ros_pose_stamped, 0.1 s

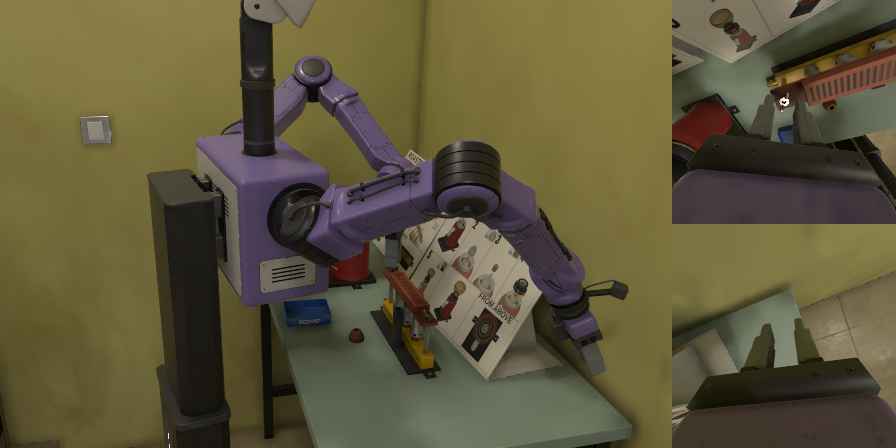R 547 -434 132, 41 -16 -90, -37 -93 0, 30. L 402 75 154, 0 0 -100, -65 -76 0, 29. Base. Camera -335 -1213 814, 39 85 -36, 91 -41 1
right_pose: {position: {x: 0.5468, y: -0.4340, z: 0.1320}, orientation: {x: 0.956, y: -0.182, z: 0.224, w: 0.043}}
right_gripper: {position: 0.0302}
left_pose: {position: {x: 0.4019, y: 0.0753, z: 0.1539}, orientation: {x: 0.938, y: -0.348, z: 0.000, w: 0.000}}
left_gripper: {position: 0.0288}
base: {forward: 0.0000, left: 0.0000, turn_left: 0.000}

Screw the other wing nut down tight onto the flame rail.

right_pose: {position: {x: 0.5468, y: -0.4339, z: 0.1321}, orientation: {x: 0.956, y: -0.182, z: 0.224, w: 0.043}}
left_pose: {position: {x: 0.4015, y: 0.0751, z: 0.1537}, orientation: {x: 0.999, y: -0.045, z: 0.000, w: 0.000}}
base: {forward: 0.0002, left: 0.0000, turn_left: 0.000}
